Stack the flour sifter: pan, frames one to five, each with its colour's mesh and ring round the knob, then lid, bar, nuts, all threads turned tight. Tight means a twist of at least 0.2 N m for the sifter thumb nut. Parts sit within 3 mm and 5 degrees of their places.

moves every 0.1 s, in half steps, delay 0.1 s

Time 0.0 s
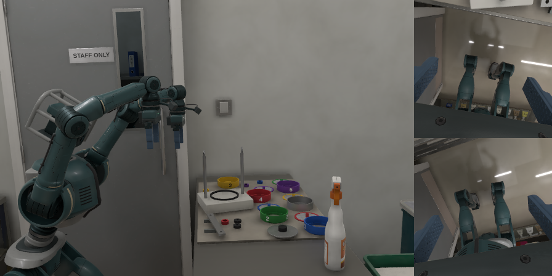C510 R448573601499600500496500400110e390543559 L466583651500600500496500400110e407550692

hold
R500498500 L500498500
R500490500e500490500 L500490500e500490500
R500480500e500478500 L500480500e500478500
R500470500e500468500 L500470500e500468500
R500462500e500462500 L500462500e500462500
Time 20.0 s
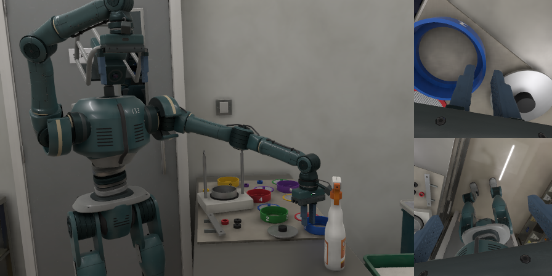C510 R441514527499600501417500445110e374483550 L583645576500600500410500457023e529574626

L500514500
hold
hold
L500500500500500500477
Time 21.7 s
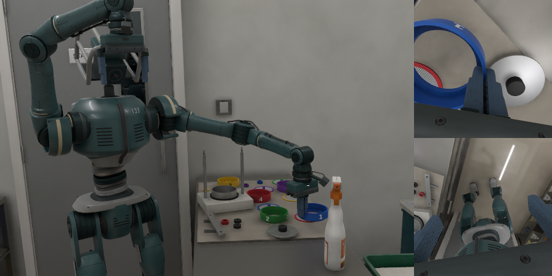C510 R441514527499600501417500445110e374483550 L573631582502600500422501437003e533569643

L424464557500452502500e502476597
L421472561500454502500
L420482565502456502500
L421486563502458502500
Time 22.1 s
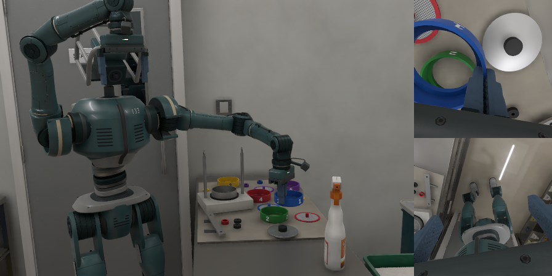C510 R441514527499600501417500445110e374484550 L557626595501600500447500415003e531564664

L417490562500456502500
L416492557500456502500
L414492555500454502500
L414492557500454502500
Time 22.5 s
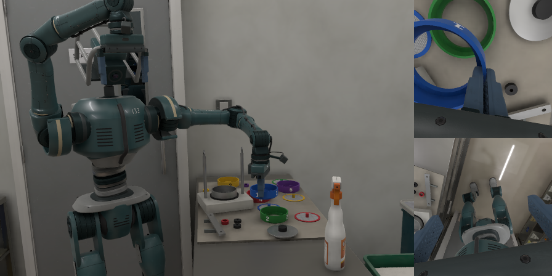C510 R441514527499600501417500445110e374484550 L541624606501600499474500404003e526557679

L419494560500456502500
L424494565502456502500
L433494573502458502500
L439496581500462500500
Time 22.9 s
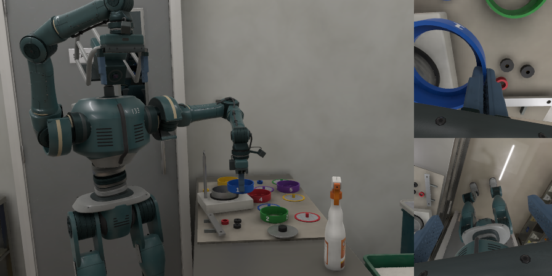C510 R441514527499600501417500445110e374484550 L523623623501600500509499400003e518548693

L452502582500468500500e440448559
L462506573502472502500e444458549
L477510550500482502500
L490514527500492500500
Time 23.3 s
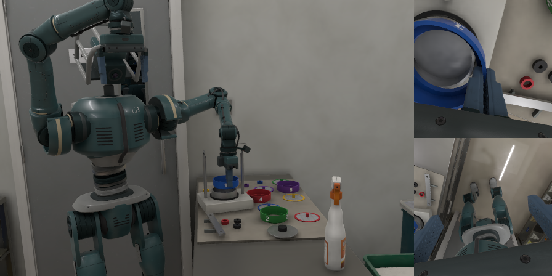C510 R441514527499600501417500445110e373483550 L516624636501600499526499403003e507538703

L498510510
hold
L500500500502500500500
hold
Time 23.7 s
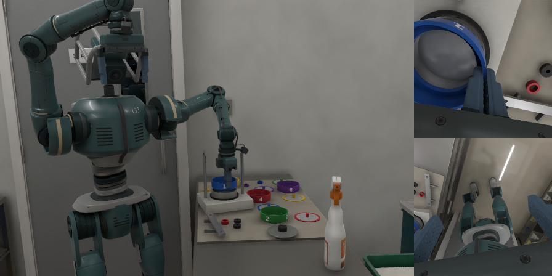C510 R441514527499600501417500445110e374483550 L516625636501600500527500404003e506538704

hold
L500504500
L500510500
L500514500
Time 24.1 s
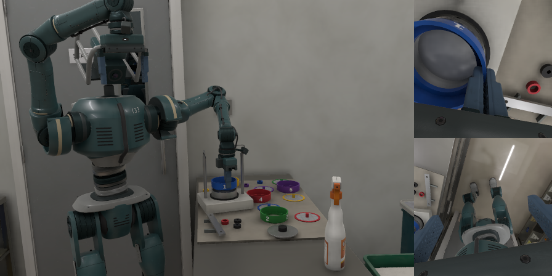C510 R441514527499600501417500445110e374483550 L516626636501600500527500404003e507538703

L500516500
L500512500
hold
L500502500
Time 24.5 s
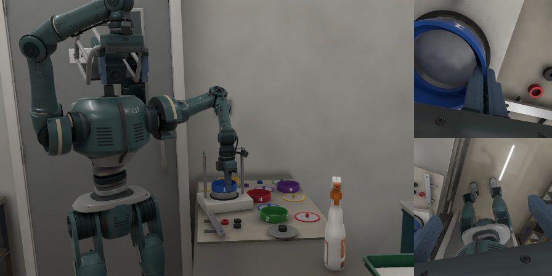C510 R441514527499600501417500445110e374483550 L516629636501600500527500404003e508539702

L500504500500500500515
hold
hold
hold
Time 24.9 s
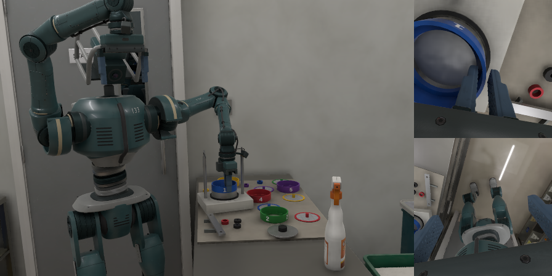C510 R441514527499600501417500445110e374483550 L516629636501600500527500404018e508539702

hold
hold
L496478501
L498456500
L524452485497498503500
